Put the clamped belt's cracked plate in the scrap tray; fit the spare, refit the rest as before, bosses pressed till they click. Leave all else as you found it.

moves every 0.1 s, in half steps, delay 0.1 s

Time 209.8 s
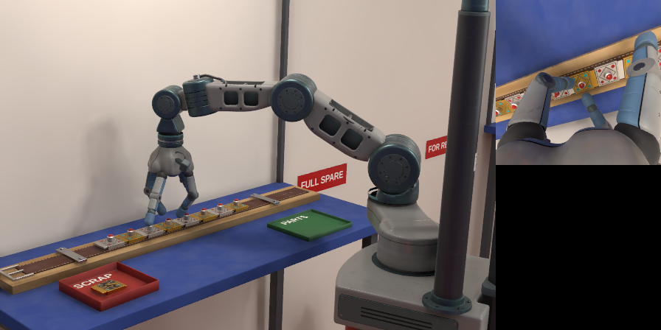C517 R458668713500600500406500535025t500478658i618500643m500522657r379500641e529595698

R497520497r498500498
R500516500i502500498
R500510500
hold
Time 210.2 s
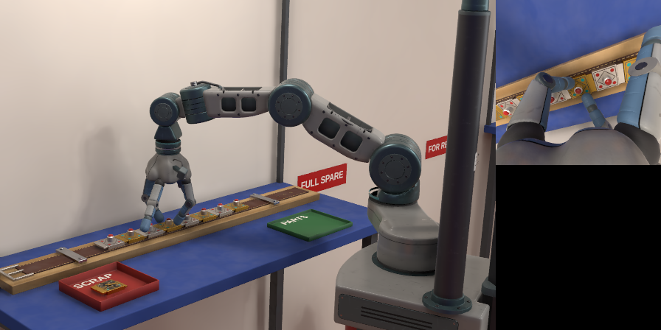C517 R457672712500600500406500535025t500478658i624500638m500522658r376500638e528598698

hold
R500500500t500505500m500495500
hold
Rt500505500m500495500
Rt500505500m500495500
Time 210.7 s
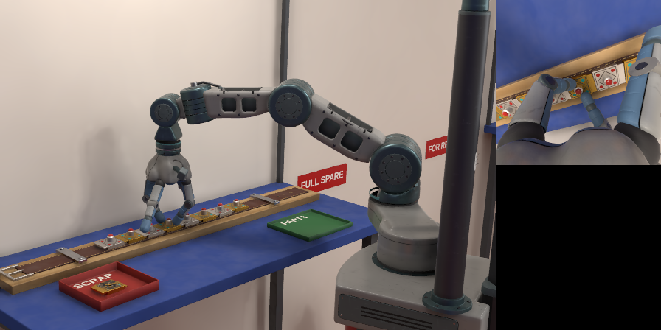C517 R458672712500600500406500535017t500482658i624500638m500519658r376500638e528598698

Rt500505500m500495500
Rt500501500m500497500
Rt500503498i499500501m500495497r501500501
Rt500506496i496500504m500491495r506500505
Ri493500506m500492495r507500506
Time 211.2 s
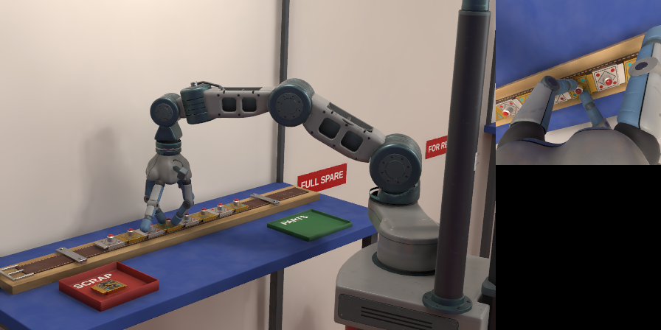C517 R458672712500600500406500535013t500484658i624500638m500516658r376500638e528598698

R500498500t500506497i493500506m500491496r507500505
R500494500i493500505r507500505
Rt500506498i493500505r507500505
Ri494500505r507500505
